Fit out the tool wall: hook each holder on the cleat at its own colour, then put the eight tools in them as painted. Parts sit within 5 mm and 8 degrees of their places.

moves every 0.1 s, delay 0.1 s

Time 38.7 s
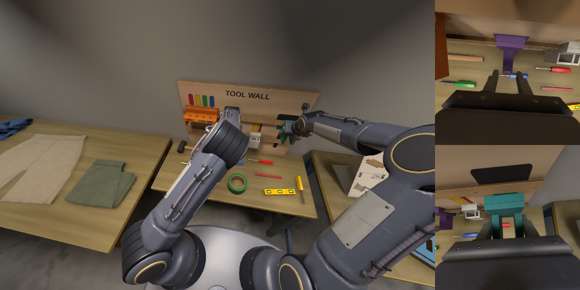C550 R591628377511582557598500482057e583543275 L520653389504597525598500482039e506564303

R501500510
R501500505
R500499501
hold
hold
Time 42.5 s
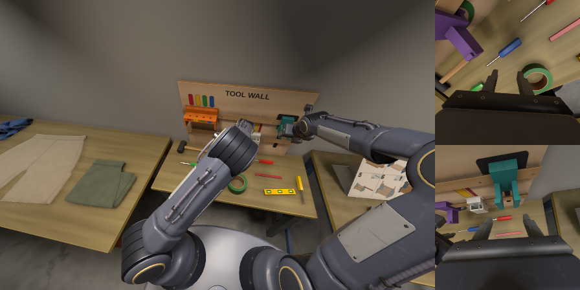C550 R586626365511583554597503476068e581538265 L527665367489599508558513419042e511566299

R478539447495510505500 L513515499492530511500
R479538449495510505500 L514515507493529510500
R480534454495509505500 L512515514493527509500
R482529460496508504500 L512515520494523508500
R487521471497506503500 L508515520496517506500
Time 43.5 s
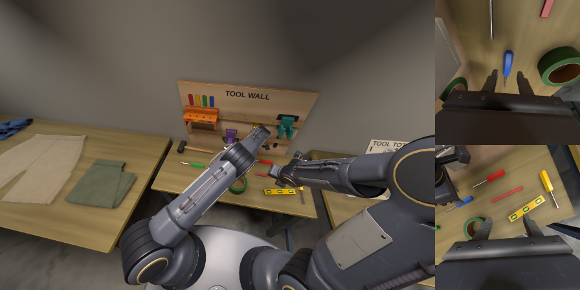C550 R571653329512590542588510453068e567534262 L537680375467594504486500401042e517594312

L499499499
hold
R499499499
L498501499
L497505499
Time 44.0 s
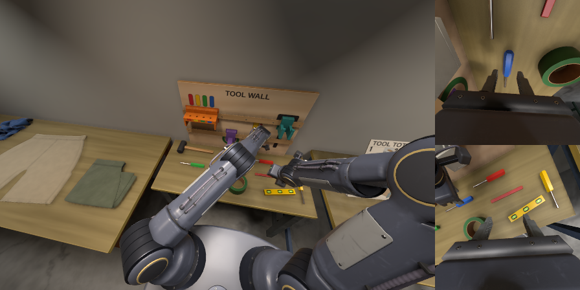C550 R571653329511590541588510453068e567534262 L537680375467594505486500401042e517594312

L494513500500501500500
L490523501
L488527501500501500500
L489524500500501500500
L493517500
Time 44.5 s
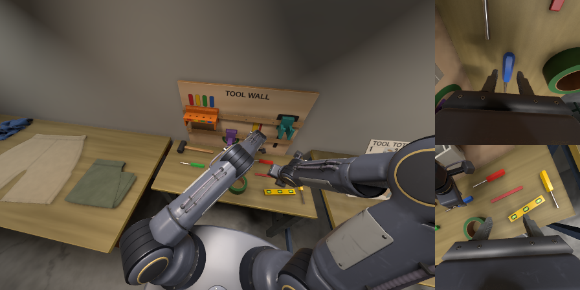C550 R571653329511590541588510453068e567534262 L533689376466594505485500401042e517597313

L496509499
L498503500500500500500
hold
L499499499
hold
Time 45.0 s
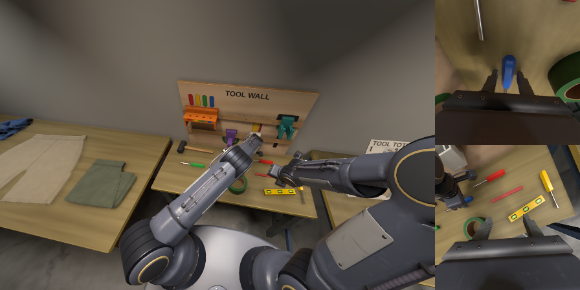C550 R571653329511590541588510453068e567534262 L531694376466594505484500401042e516600314

hold
hold
L499499499500500500460
L499499499500500500460
L499499500500500500460
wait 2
L499500499500500500471
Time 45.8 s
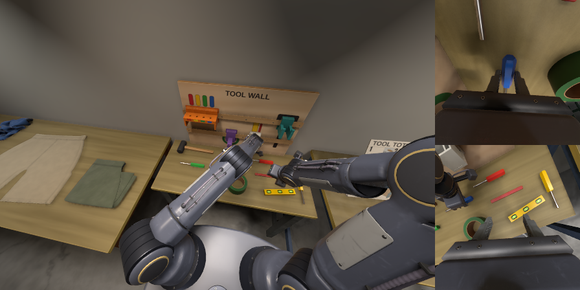C550 R571653329511590541588510453068e567534262 L531694376466594505484500401026e516600314

L499499499
R500501499500501501500 L499498499
R502503499499504501500 L499495499
R505507499497510503500 L499488497501500499500e502489494
R508512499495517505500 L497480494501499497500e501477491
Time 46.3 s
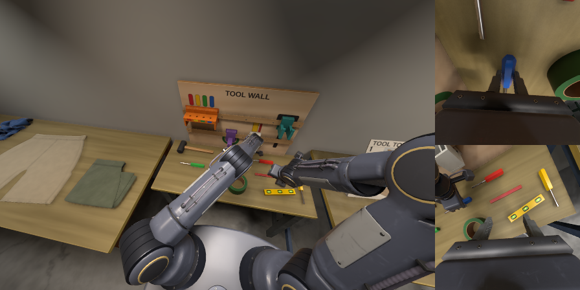C550 R572654329512591540585511449068e567534263 L531693376466594505484500401025e516599314

R512517498493523507500 L491469488502496493500e496456487
R513521498491527509500 L485459484504494488500
R513522498491528510500 L481451485507491482500
R514522498491529509500 L478446490508488477500
R514521498491529509500 L476441499509486474500
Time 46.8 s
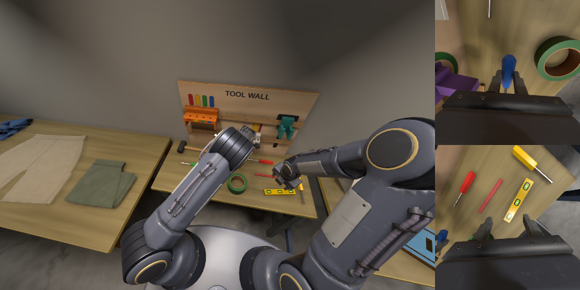C550 R579665328511597520551512415068e572539275 L525673370488599511496511401025e511572306

R512521499491529509500 L475438509510485473500
R511521499492525508500 L477437514509485473500e434456487
R509522499493521507500 L476435516510485472500e431464484
R506519499496514505500 L476433516511485472500e429471482
R503515499498507502500 L475433516510486472500e431479480
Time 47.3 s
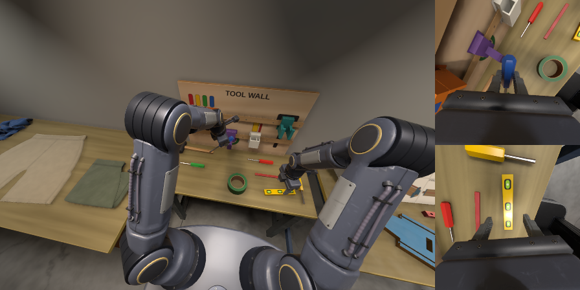C550 R586677328501600501505501400068e580549287 L512639376532589532532522408025e476543298

R501510499 L475432518510486472500e437487480
R500505499500501500500 L476434519511486472500e445493480
L476433521511485472500
L477437523510486474500
L480444526509488477500
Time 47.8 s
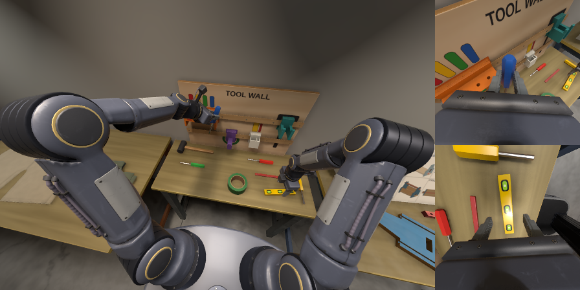C550 R587681328500600500501500400068e582553291 L499603387558556559565512425025e444536286

L484457526507491481500
L490476523505494487500
L496495517503496493500
L500505512
L501508508
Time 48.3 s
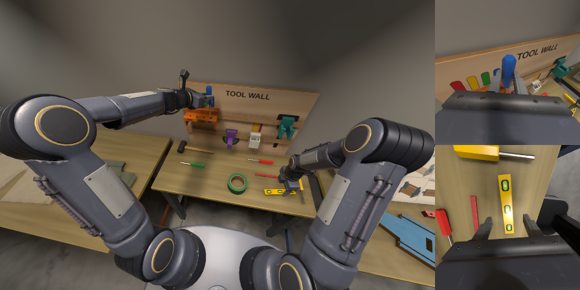C550 R587681328500600500501500400068e582553291 L493589399561534572576500435025e436538288

L502506504
L501503501
L500500499500500499500
hold
hold
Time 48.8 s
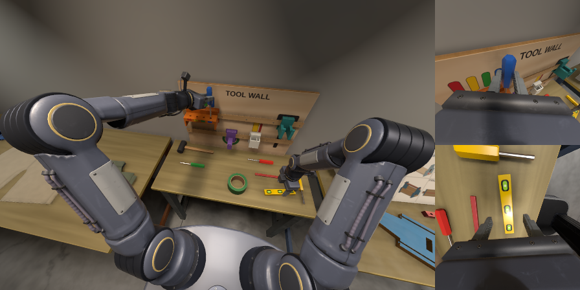C550 R587681328500600500501500400068e582553291 L494592402561534572576500435025e436539291

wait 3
R501500499 L501499498
hold
hold
L500499499
hold
hold
L500500499
L500501499
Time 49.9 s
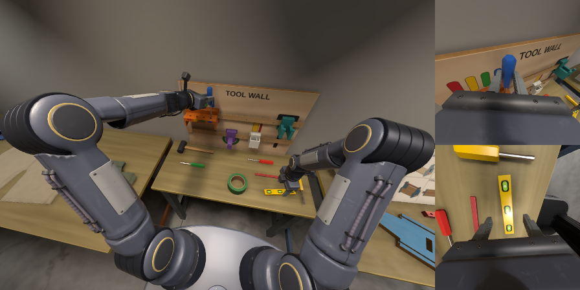C550 R587681328500600500501500400068e582553291 L494592401561534572576500435025e436539291

L500503499501500501500
L500505499
L499505500
L499505500
L500504499
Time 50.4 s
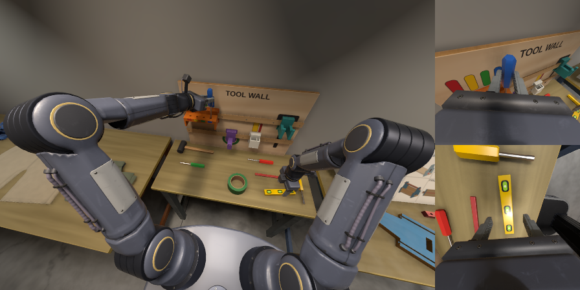C550 R587681328500600500501500400068e582553291 L494594402561534572576501435025e436540292

L500503498
L500498499
hold
hold
hold
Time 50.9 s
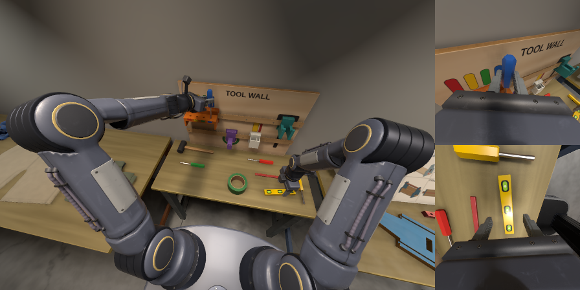C550 R587681328500600500501500400068e582553291 L494595402561534572576501435025e436540293

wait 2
R500499499500500500477 L500498499
L500497499
L500496498
hold
L499498499
hold
